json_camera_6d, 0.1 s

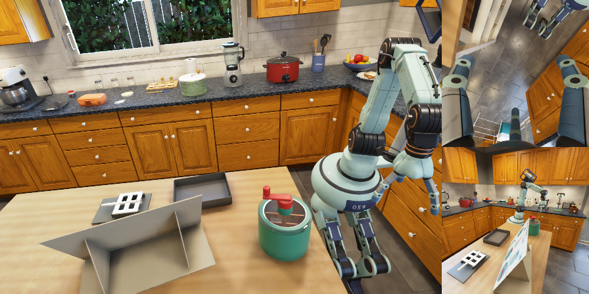R 543 144 759, 9 86 51, 99 -11 1, 142, tips 0 -82 147, 71 41 147, -71 41 147. Base. Camera 742, -9 -86 -51
{"arm": {"position": [0.543, 0.144, 0.759], "rotation": [-0.063, -0.503, 0.862, 0.994, -0.111, 0.007], "gripper": 0.142, "thumb": [0.000, -0.082, 0.147], "index": [0.071, 0.041, 0.147], "middle": [-0.071, 0.041, 0.147]}, "base": [0.000, 0.000, 0.000]}

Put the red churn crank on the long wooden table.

{"arm": {"position": [0.543, 0.142, 0.760], "rotation": [-0.063, -0.502, 0.863, 0.994, -0.109, 0.009], "gripper": 0.142, "thumb": [0.000, -0.082, 0.147], "index": [0.071, 0.041, 0.147], "middle": [-0.071, 0.041, 0.147]}, "base": [0.025, -0.006, -0.058]}
